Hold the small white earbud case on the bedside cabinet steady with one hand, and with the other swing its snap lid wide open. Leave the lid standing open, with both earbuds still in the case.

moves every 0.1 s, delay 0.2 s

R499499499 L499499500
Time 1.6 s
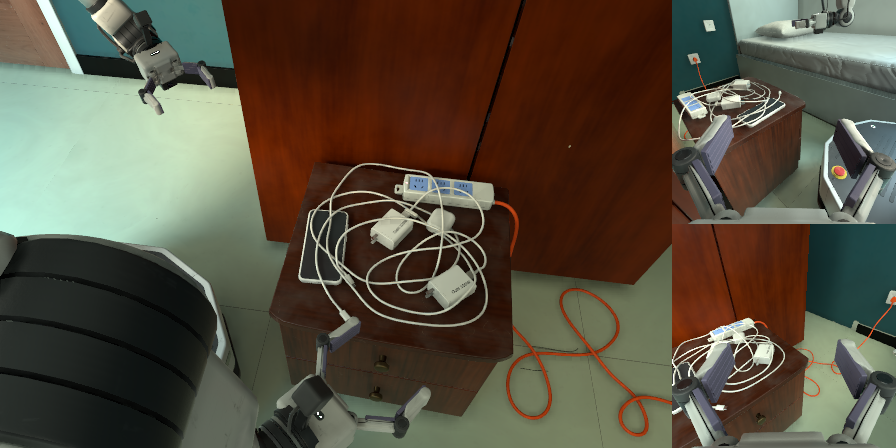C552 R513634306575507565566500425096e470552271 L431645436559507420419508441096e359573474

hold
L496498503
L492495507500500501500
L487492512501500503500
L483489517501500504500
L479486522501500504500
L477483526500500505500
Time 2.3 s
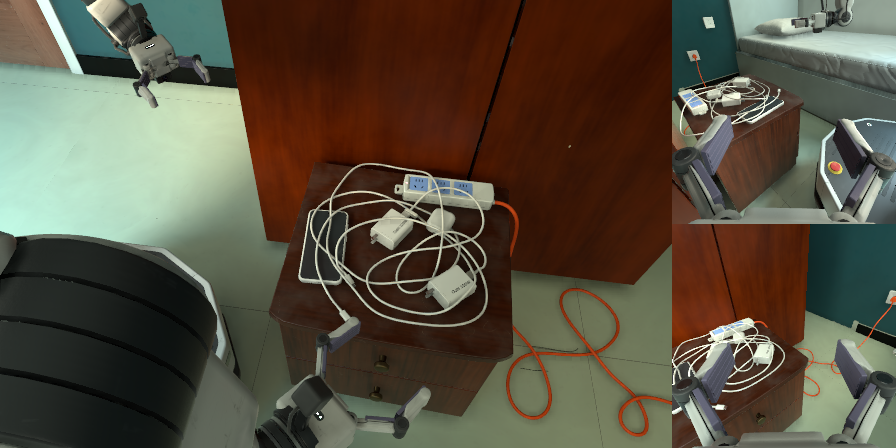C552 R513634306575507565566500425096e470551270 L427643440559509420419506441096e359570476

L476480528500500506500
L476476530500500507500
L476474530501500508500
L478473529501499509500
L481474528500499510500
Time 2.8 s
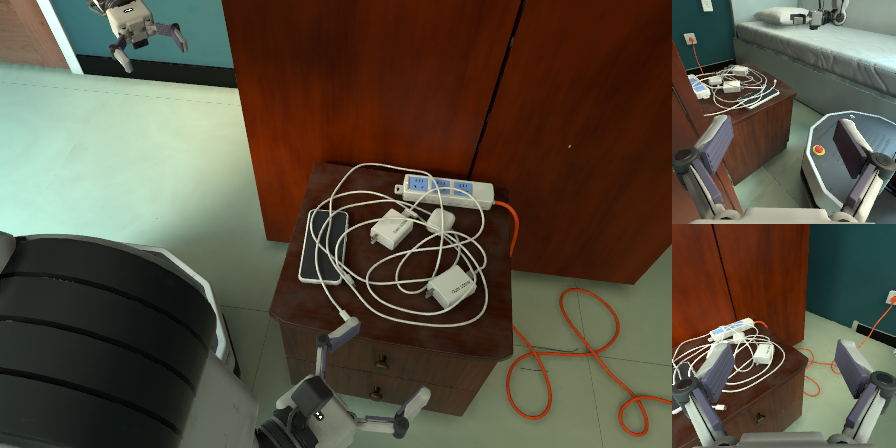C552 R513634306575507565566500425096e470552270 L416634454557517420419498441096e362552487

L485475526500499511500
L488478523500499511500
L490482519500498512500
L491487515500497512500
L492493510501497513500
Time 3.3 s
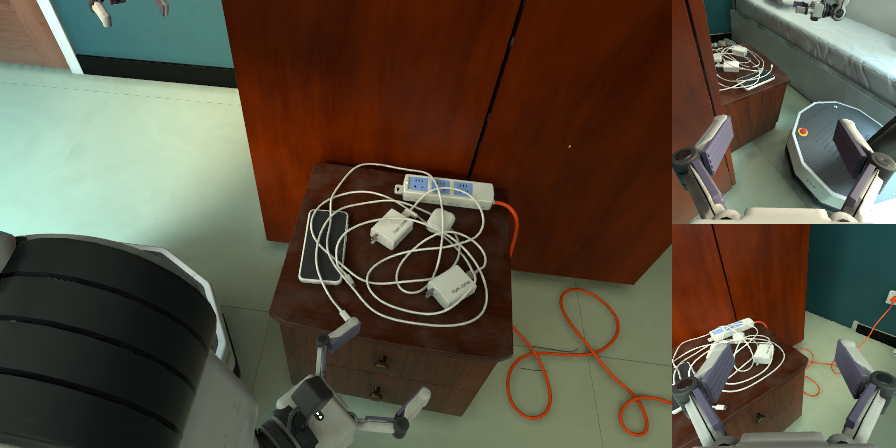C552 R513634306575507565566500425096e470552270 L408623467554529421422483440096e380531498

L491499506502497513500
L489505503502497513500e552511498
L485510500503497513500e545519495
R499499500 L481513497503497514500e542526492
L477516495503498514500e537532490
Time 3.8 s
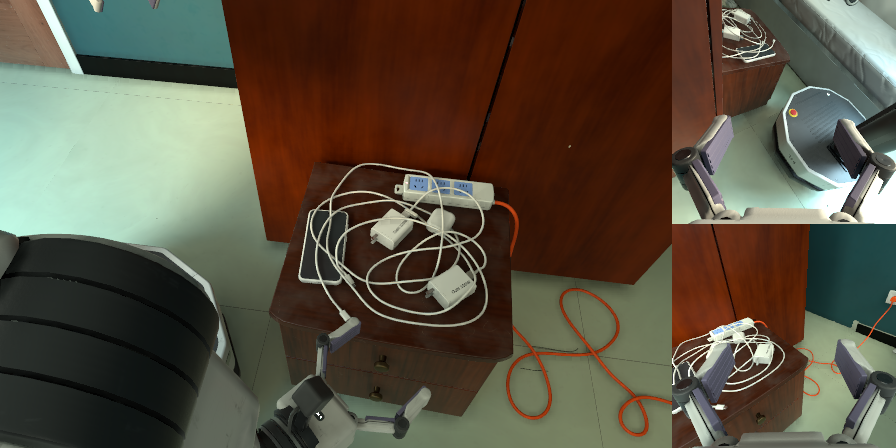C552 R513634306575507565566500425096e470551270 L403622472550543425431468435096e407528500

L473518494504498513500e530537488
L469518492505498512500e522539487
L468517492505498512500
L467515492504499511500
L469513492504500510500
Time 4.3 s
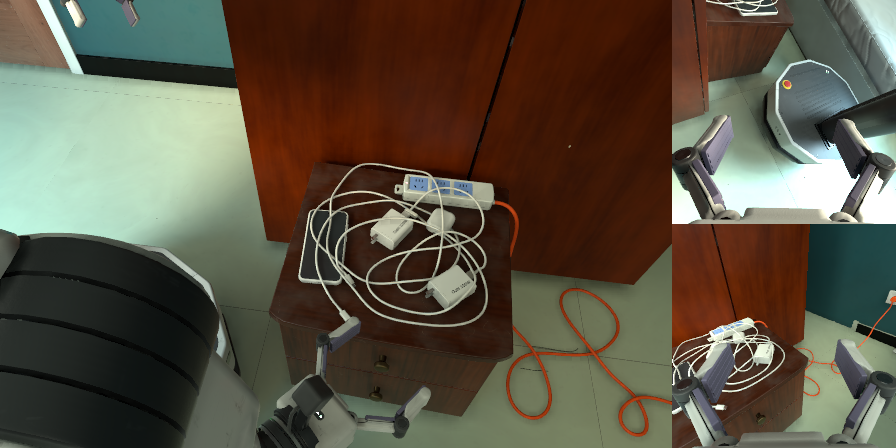C552 R513634306575507565566500425096e470551270 L393629470543557430441459430096e423543495

L472510493504500508500
L476508494503500507500
L480505495502500506500
L487503496502500504500
L493501498
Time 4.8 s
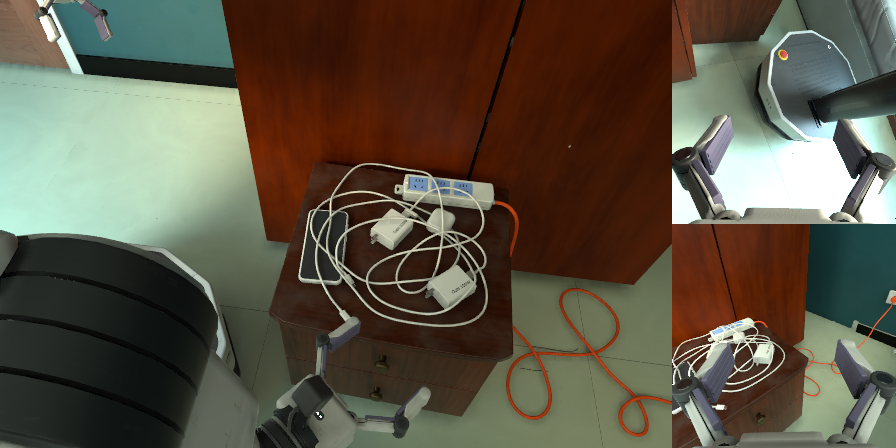C552 R513634306575507565566500425096e470551270 L378635466534567435449455427096e425559489

hold
hold
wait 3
L498499499
hold
hold
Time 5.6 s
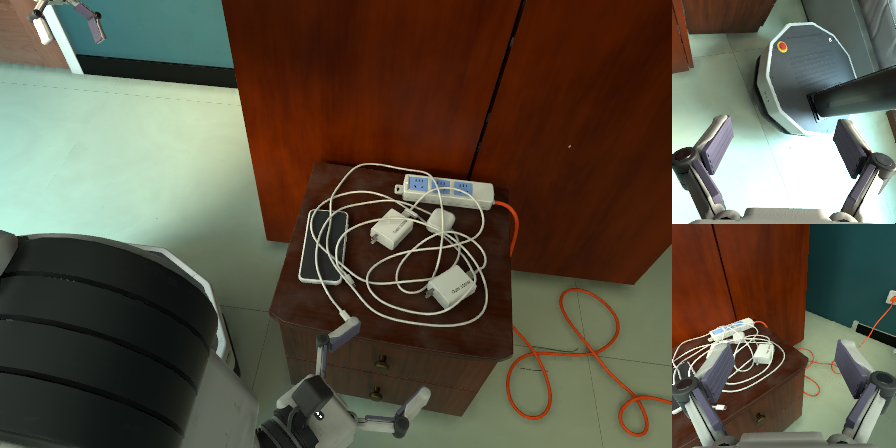C552 R513634306575507565566500425096e470552270 L375636465532569436450455426096e425561488

hold
L501513491499498501500
L503528482498496502496
L505541473498493503500
L506546469499491503495
L506547467500489503500
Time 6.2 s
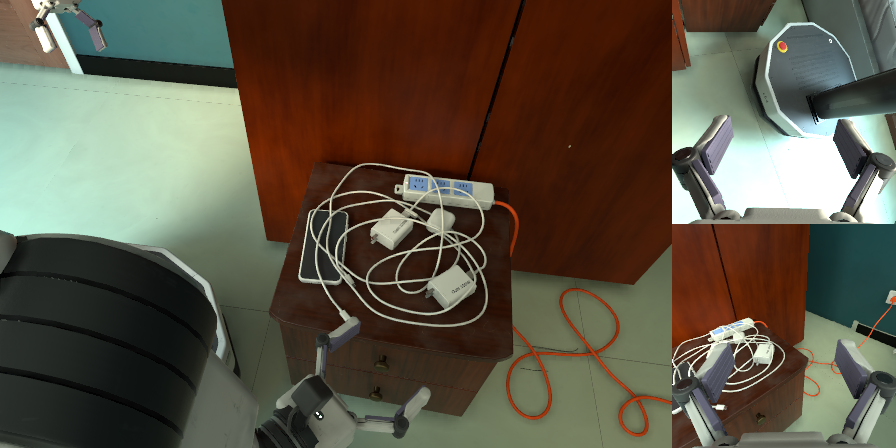C552 R513634306575507565566500425096e470552270 L376641462533569435452453426094e426568484

L506547466500487502500
L509546465501485502500
L512544464502484502495
L519541462503483502500
L525536462504483503500
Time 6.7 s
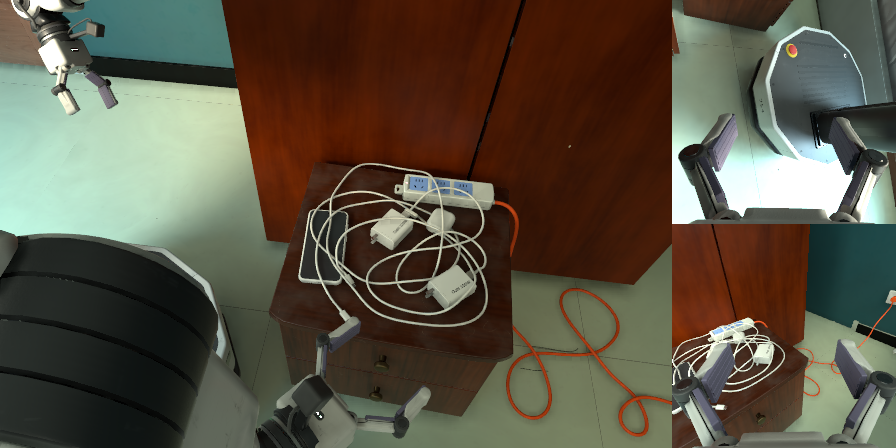C552 R513634306575507565566500425096e470551271 L379664446542569441469449419089e425594462

L533529463504483504500
L540522465504483506496
L546515469503483508500
L551508473502484511500
L554502478501486513500
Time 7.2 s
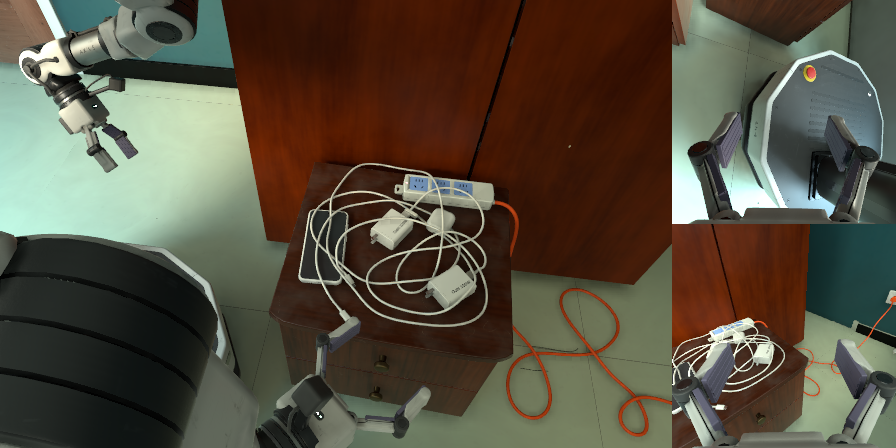C552 R513634306575507565566500425096e470551271 L393681428552574458497452412080e433605438

L555498481501487514496
L555495484500488515500
L555492485500488516500
L556489487499489517497
L556487488499489518495
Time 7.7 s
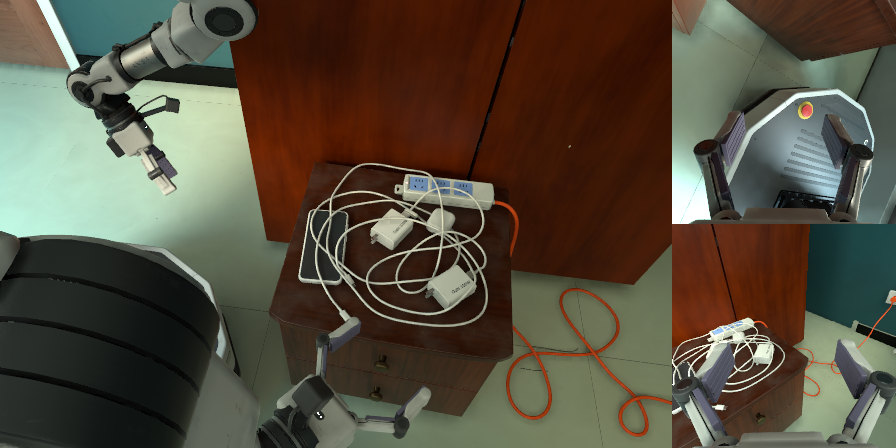C552 R513634306575507565566500425096e470551271 L419682417543586471528457414076e460592428

L555486490499490518500
L555485490499490517500
L555483491499491516500
L555482492500491516496
L555481493502491515500
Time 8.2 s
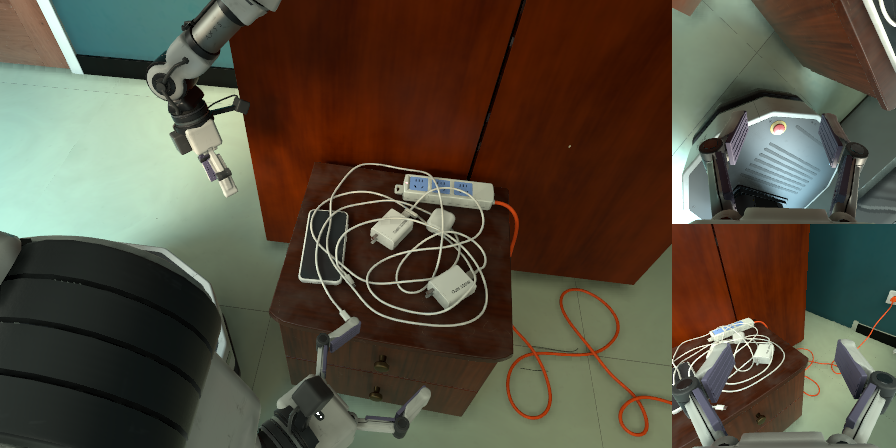C552 R513634306575507565566500425096e470551271 L447677412521595476555468423071e483563425

L555482493505492514500
R500497503500499500500 L556482494508493512497
R502495507501498499495 L556482494510493510495
R503493512501497499500 L556482495513493507500
R504492515501496499493 L555482496515494504500
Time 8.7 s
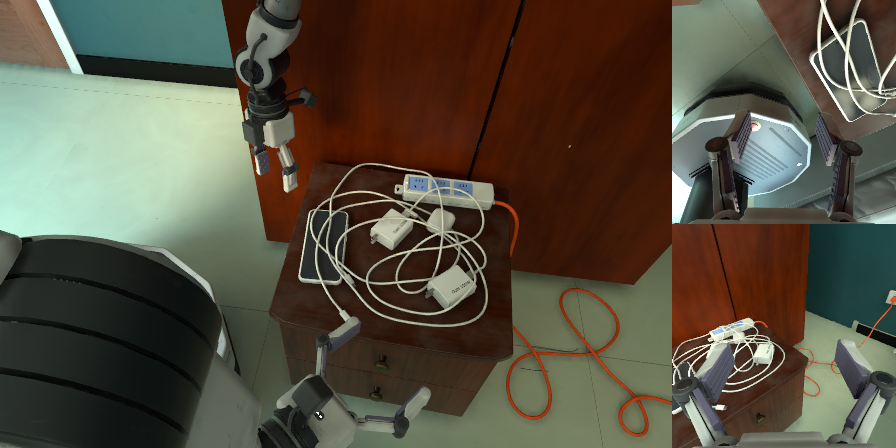C552 R513634306575507565566500425096e470551271 L471669408502598481571485431065e492538418

R505489519501495499500 L555482496517495501500
R506488522501494499495 L555481496518495498500
R507487523501493499500 L556480497520496493500
R507487524501493499496 L555478496519497490497
R507487523502494499500 L555477495518498488497
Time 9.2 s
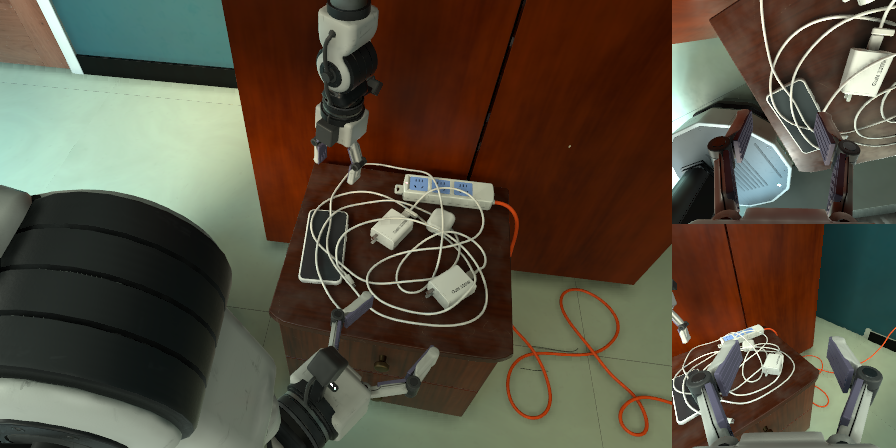C552 R516630315570505571571500430081e471548275 L502659406494600507579509439062e494527403

R506487524502494499496 L555476495517499487500
R507487523501494498500 L553475495516500486500
R507487523501493499497 L552473495515500485500
R506489520501494499500 L550472495514500484500
R504490516501495499500 L547472495514500484500
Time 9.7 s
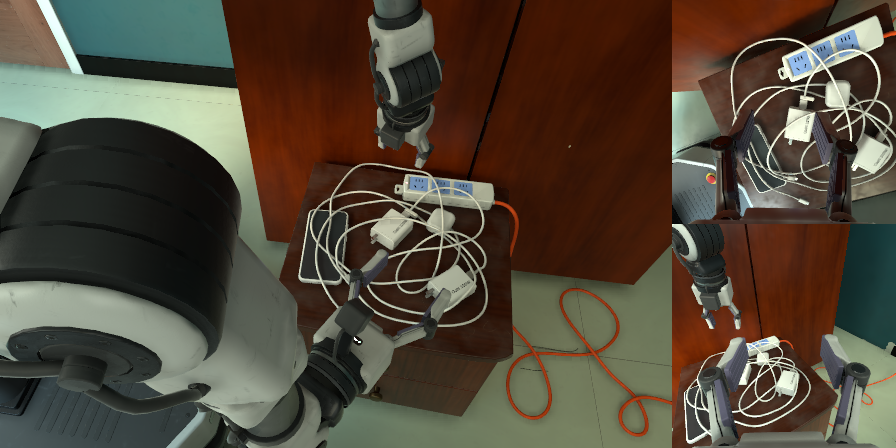C552 R519624325563502578578500437073e473545282 L527649404510594534583511445059e493524390

R502493511501497499500 L540474496513501485500
R502495507 L532478497511501487500
R501497504 L518487498507501492500
L506496499
hold
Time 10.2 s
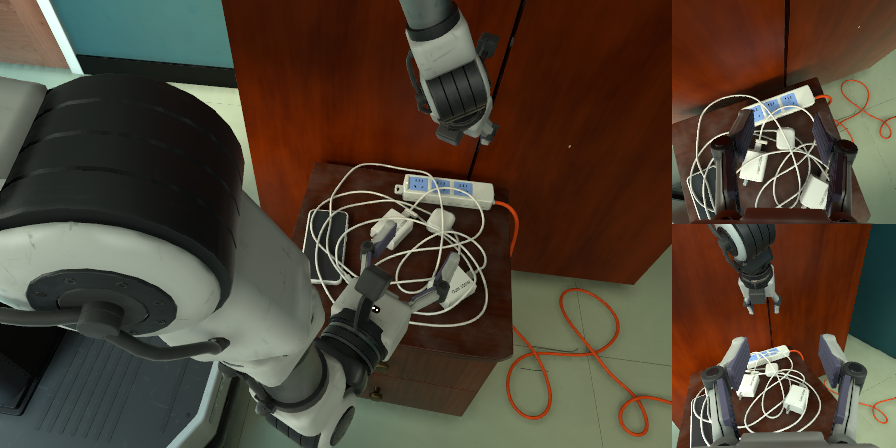C552 R522620334556500583583500444069e473543286 L552634402533577555585501448059e492526383

hold
R499499500500499500500
hold
hold
hold
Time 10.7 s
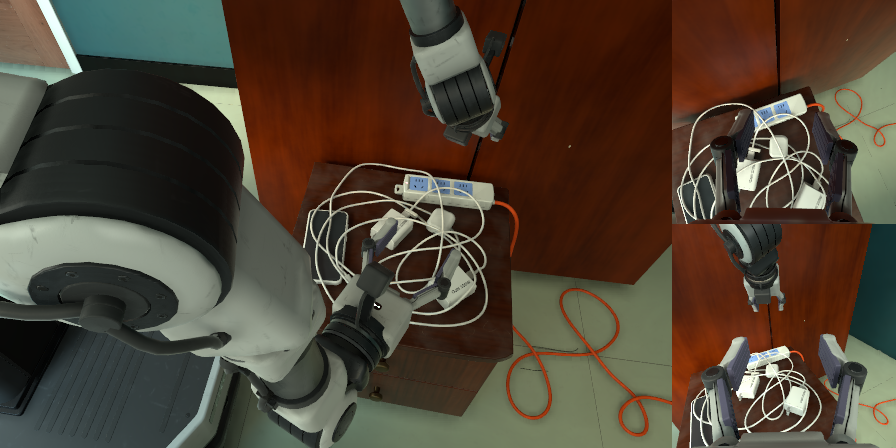C552 R523620334556500583583500444069e473543287 L554633402535575557585500447059e491527382

hold
hold
R498498500 L498499501
hold
R498498500
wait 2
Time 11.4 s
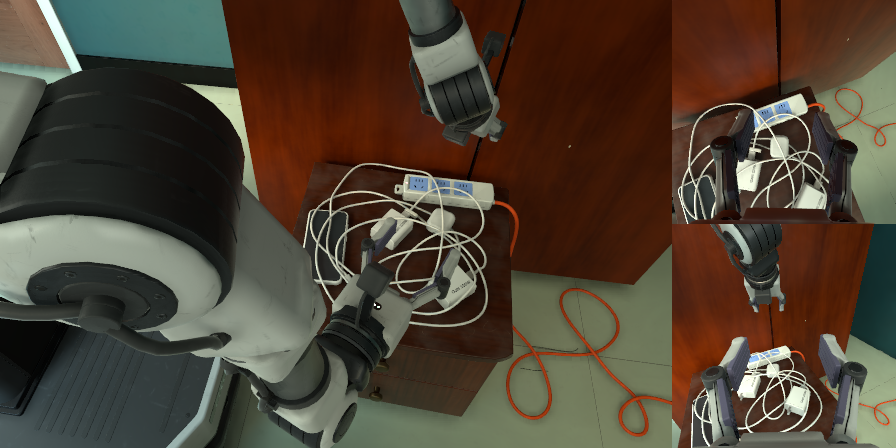C552 R522619334555500583583500445069e473543287 L554633402535575557585500447059e491527382

hold
R499501500 L499500500
R499505500e500509500 L499505500e500510500
R499512500e500516500 L499512500e500518500
R499520500e500523500 L498520500e500525500
R500525500e499529499 L499524500e500530500
R499531500e498535499 L498530500e499536500
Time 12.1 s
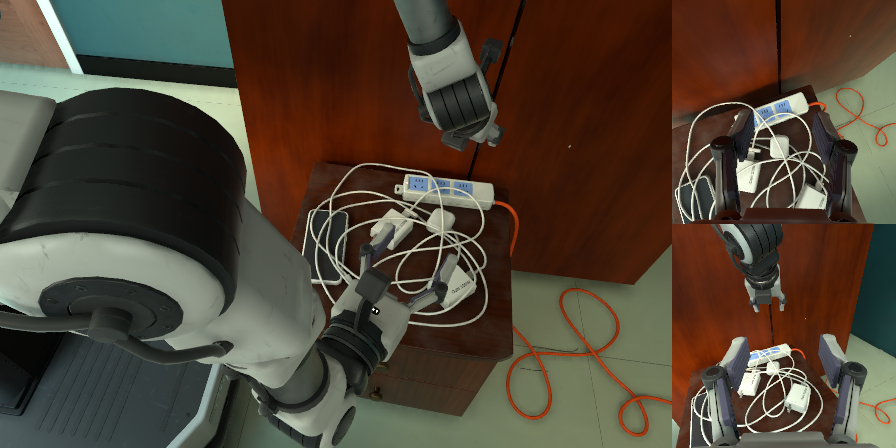C552 R522623334555500583583500445069e473545287 L554637402535575557585500447059e491530382

R499529499e498533499 L499529500e499535501
R499523499e499526499 L499523500e500528500
R499521500e500524500 L499521500e500526500
R499522500e500526500 L499522500e500527500
R499524500e499527500 L499523500e500529500
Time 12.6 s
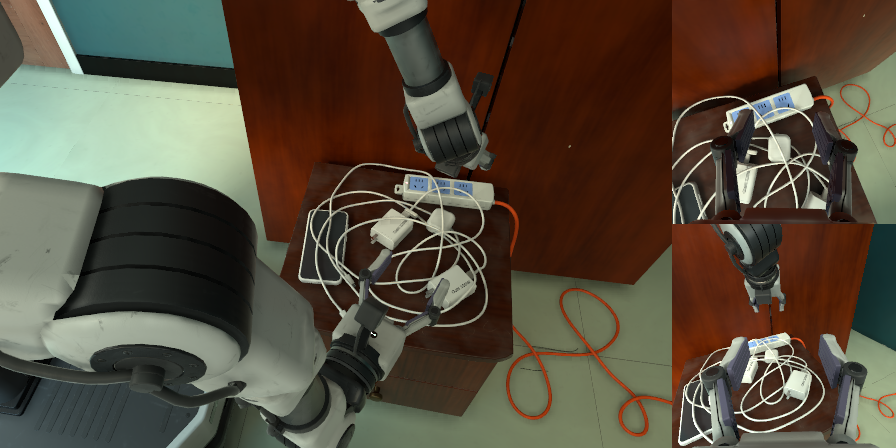C552 R522636334555500583583500445069e473559286 L554650402535575557585500447059e491543382

R499523500e499526500 L499522500e500527500
R499522500e499525500 L499521500e500526500
R499521500e500524500 L499521500e500526500
R499518500e501521500 L499518500e500524500
R499513500e501516501 L499513500e500518500
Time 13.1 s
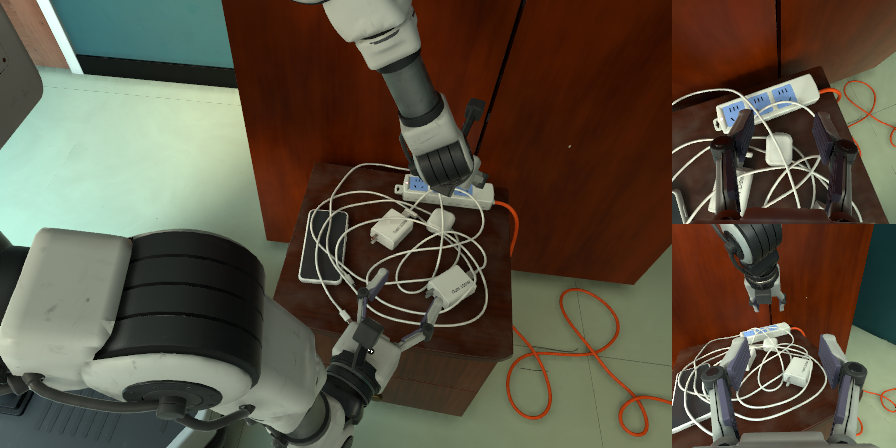C552 R522647334555500583583500445069e473571286 L554661402535575557585500447059e491555382

hold
hold
hold
hold
hold
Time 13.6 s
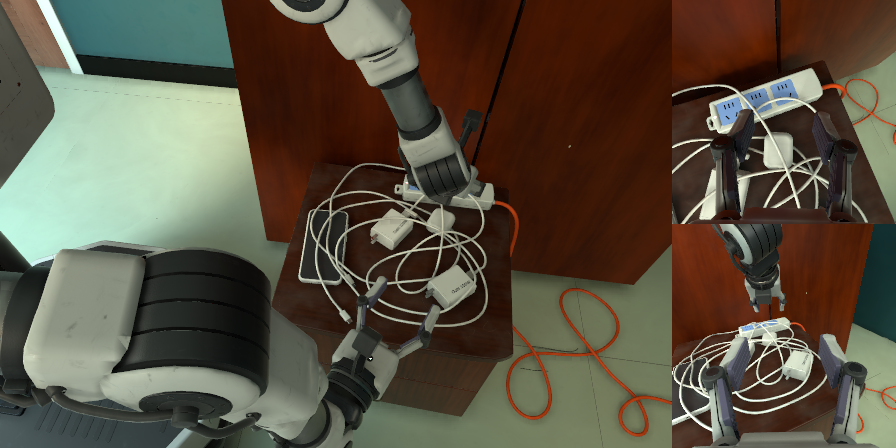C552 R522653334555500583583500445069e473576287 L554667402535574557585500447059e492560382

hold
L502505498500500500492
L506512496
L510519494
L512521493500500499500
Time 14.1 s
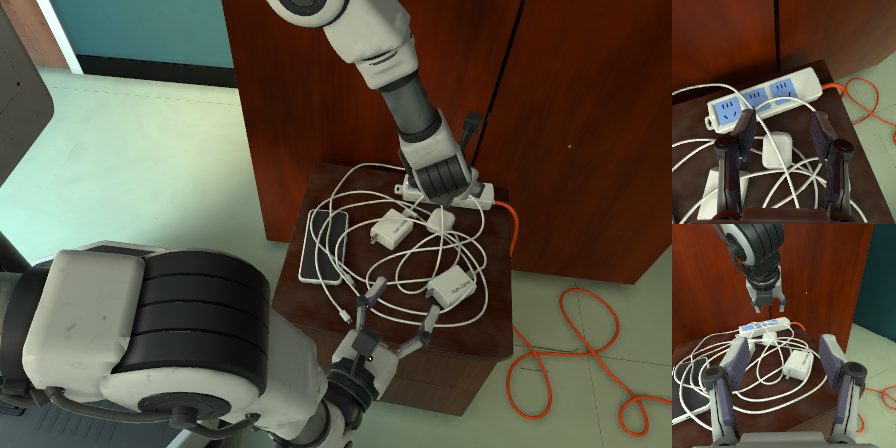C552 R522653334555500583583500445069e473576287 L554667402535575557585500447055e491561382

L511523494
L508524496
L499521500
L491517505
L486509508
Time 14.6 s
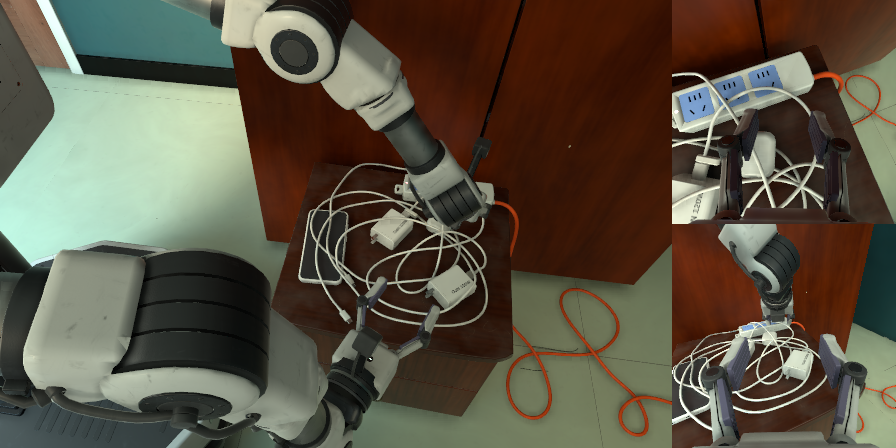C552 R522653334555500583583500445069e473576287 L560680399535574557585500448051e489580383

L484503509
L486499507
L489499506
L494499504
hold
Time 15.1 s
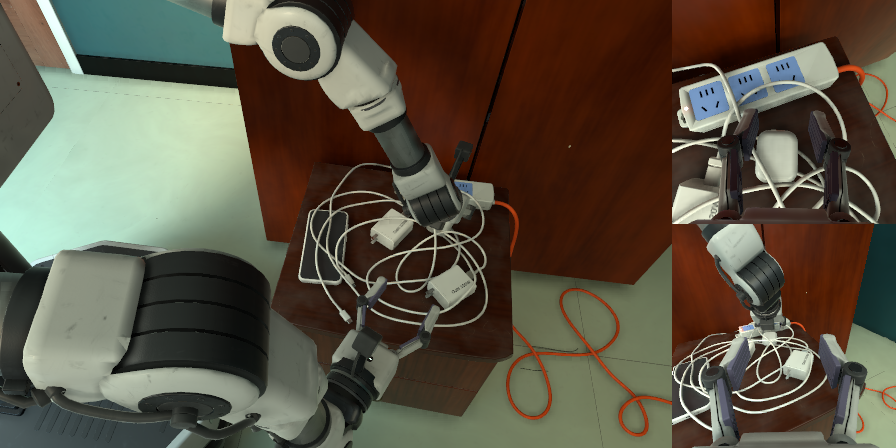C552 R522653334555500583583500445069e473576287 L554683403536574557585500447051e489579384

L498499500
hold
hold
L497502497
L495505494
L493507491
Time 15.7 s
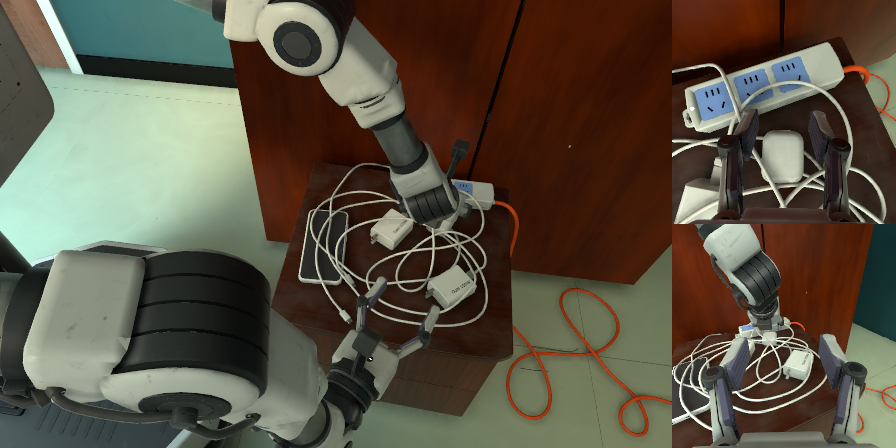C552 R522653334555500583583500445069e473576287 L553683403536574557585500447051e489578384

L493506490
L493504491
L494503494
L496501497
hold
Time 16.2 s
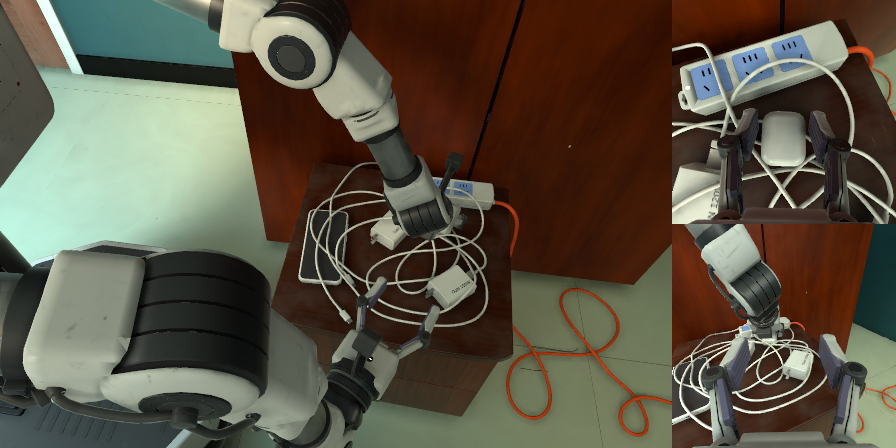C552 R522653334555500583583500445069e473576287 L550687399536574557585500447051e488581381

hold
L499499500500500500483
hold
hold
L499498500
hold
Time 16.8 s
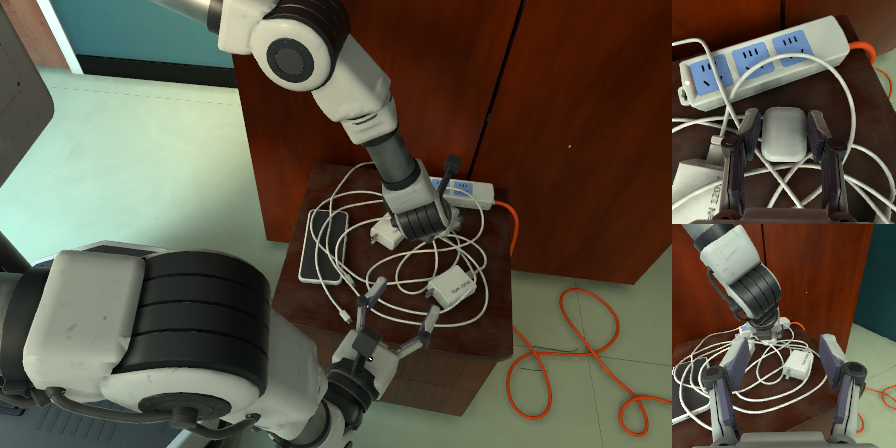C552 R522653334555500583583500445069e473576287 L550687398535574557585500447044e488581381

hold
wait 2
L501496501502500499500
L503492503503500498500
L505487504504500498500
L505483504504500497500
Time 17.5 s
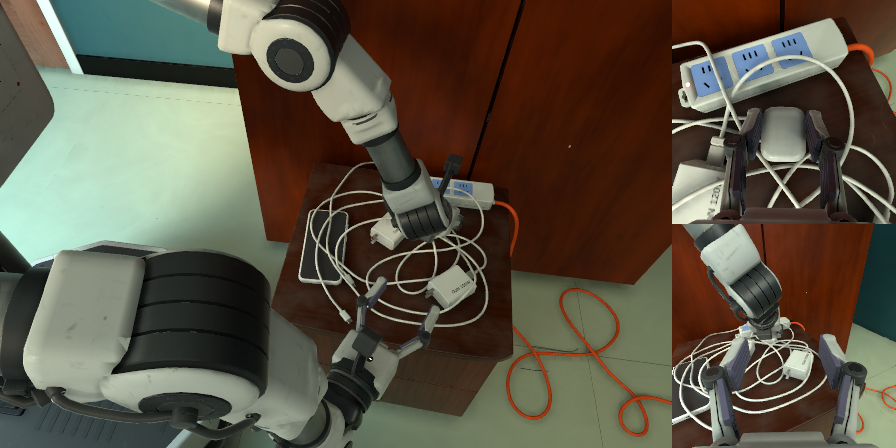C552 R522653334555500583583500445069e473576287 L550686399536573558585500447043e488581381

L504477502504500497500
L502473500503500498500
L499471498502500499500
L497473496
L497477496
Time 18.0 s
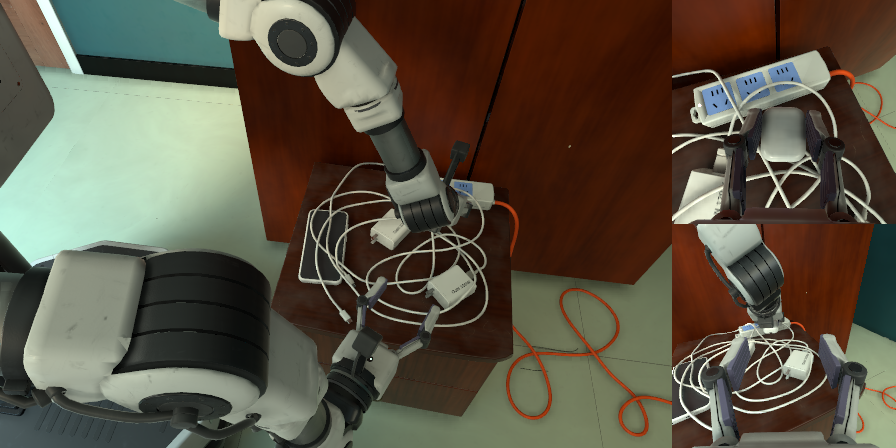C552 R522653334555500583583500445069e473576287 L552677400539569561585500447043e489575380

L497482496
L498489498
hold
hold
hold
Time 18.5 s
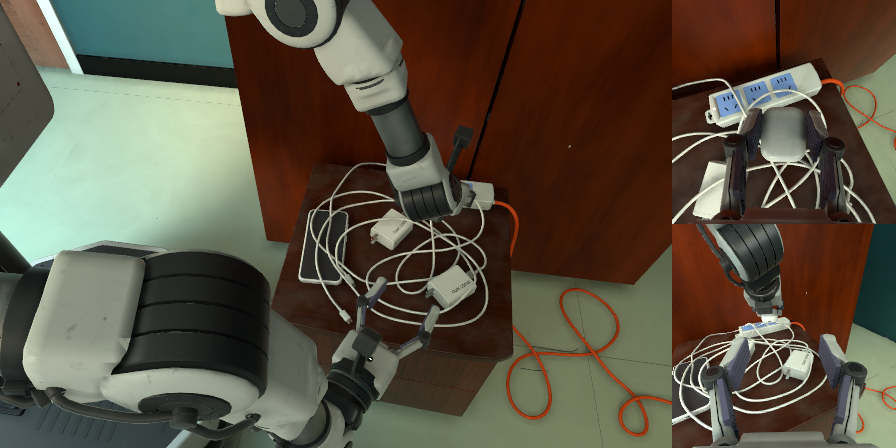C552 R522653334555500583583500445069e473576287 L551668398539568562585500447043e490564377

L500498496499505503500
L502496492498511506500
L504494488496515509500
L504493487495516510500
L504491485494517510500
L504490483494518509500
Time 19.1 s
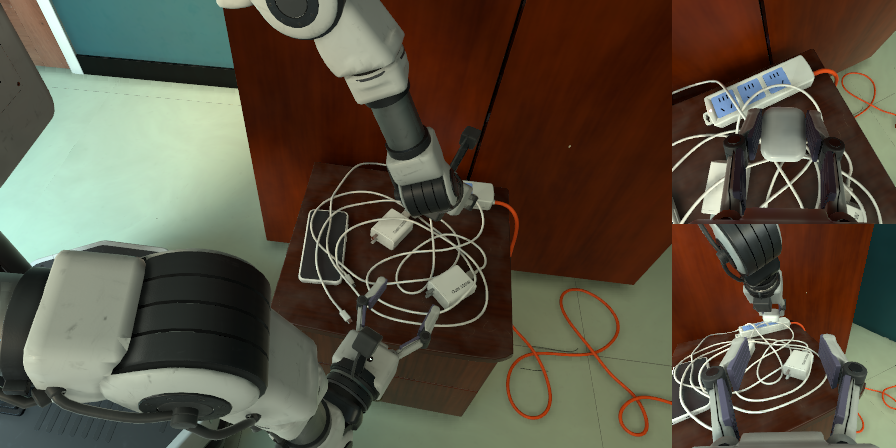C552 R522653334555500583583500445069e473576287 L552668395541572556578504437043e490561377

L504488482493518509500
L503488481493518509500
L501487481493518508500
L500488480493518507500
L499487480493518506500
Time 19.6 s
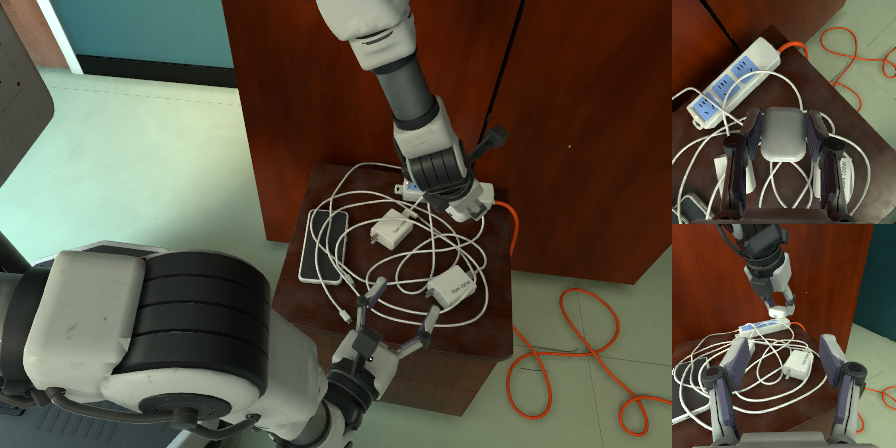C552 R522653334555500583583500445069e473576287 L555663387542584535554508416043e490551379

L497487480493519506500
L495488481493519505500
L493488481493519503500
L491489481493519501500
L489489481493520499500
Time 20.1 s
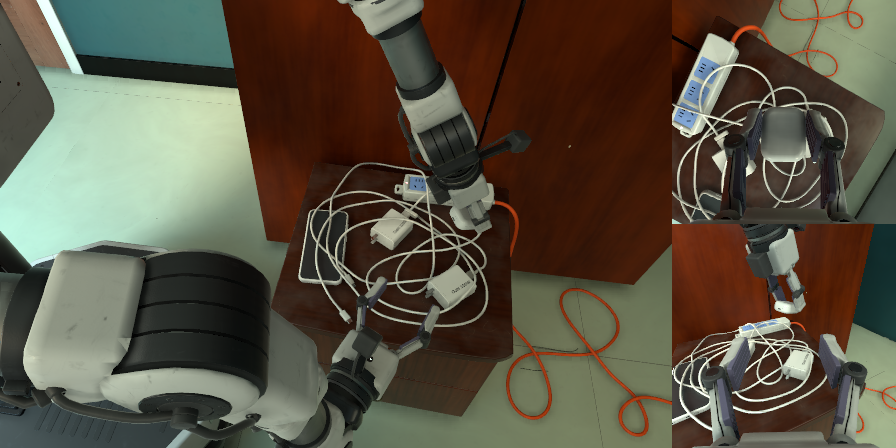C552 R522653334555500583583500445069e473576287 L555657377540591512525502403043e490542380

R501499503 L487490482493520498500
R504499506 L484491483494520496500
R507500512 L483493485495519494500
R510500516 L483493486496519491500
R512499518500501500500 L483494487497518489500
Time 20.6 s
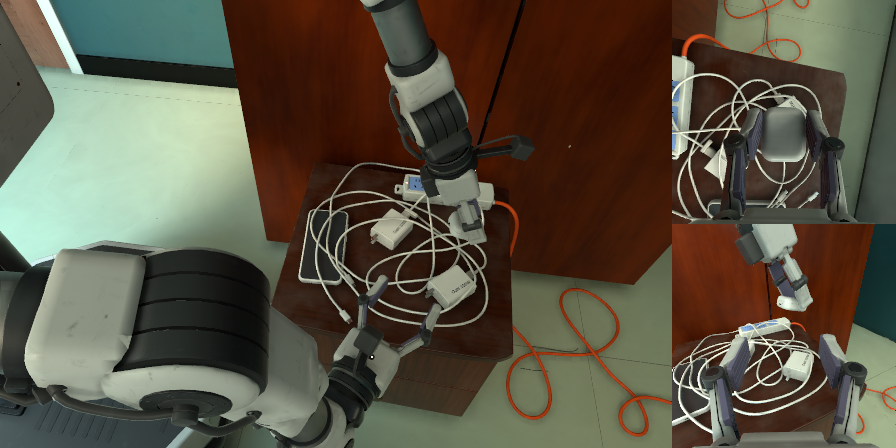C552 R523653336555500583583500445069e473577287 L551652367542590489491492401043e489535381

R512499518 L484494487498517489500
R512500519 L485495488499517488500
R511500518 L487495490500516488500
R508499514 L489496491500515488500
R505499508 L491497493500513490500
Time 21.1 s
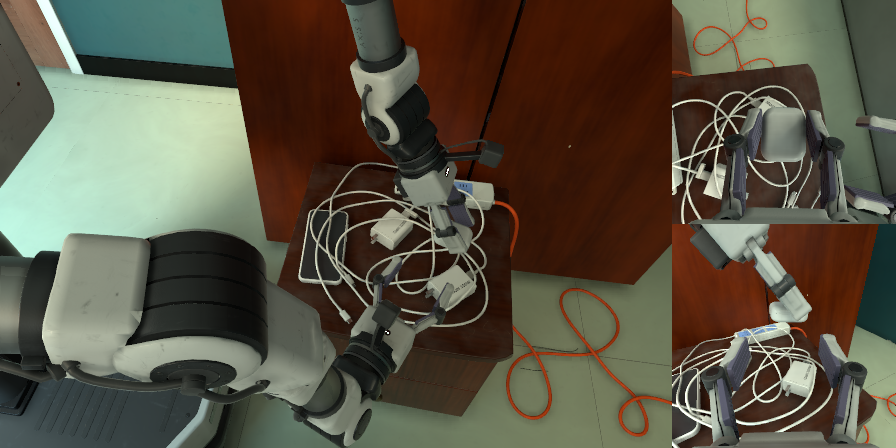C552 R529653344556500583583500444069e472579293 L544649361551581471460492408043e488531381

L494498496500508494500
hold
hold
hold
R501499503500500500497
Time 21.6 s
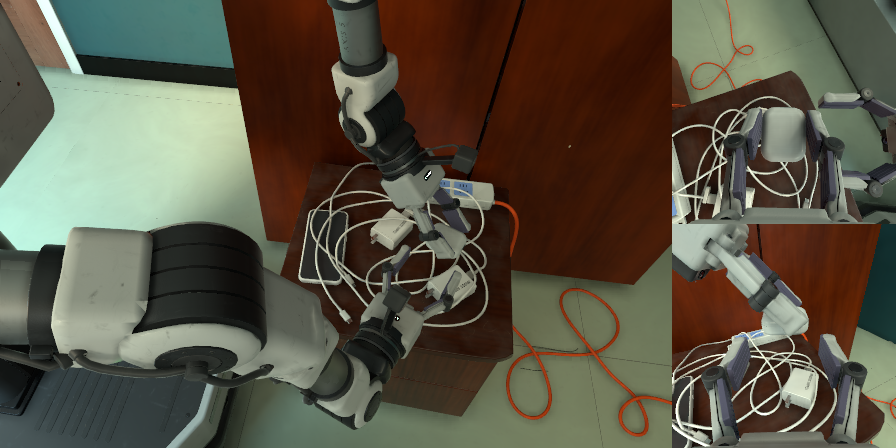C552 R532654348556500583583500444069e471581296 L540648358556574462444499417043e488532381

R504500506
R507501509500499500500
R508502511
R509501513
R508501514500500501500
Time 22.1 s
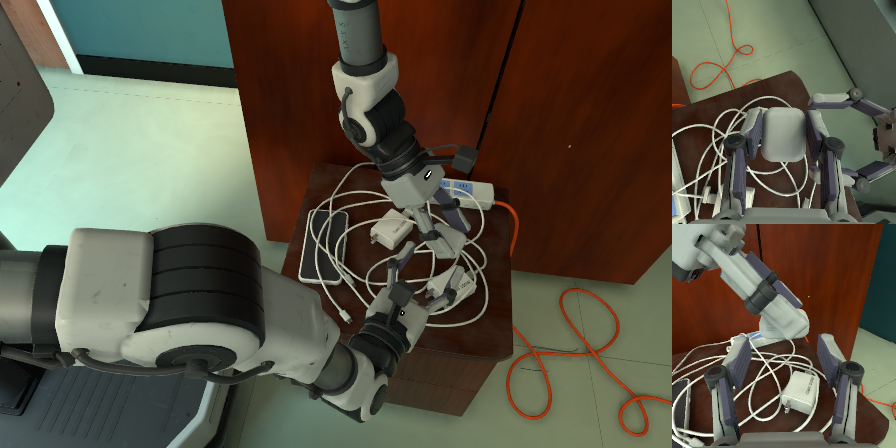C552 R533654350555500583583500445066e471582297 L540648358556574462445499417043e488532381

R508499512
R506499511
R504499508
R503499506
hold
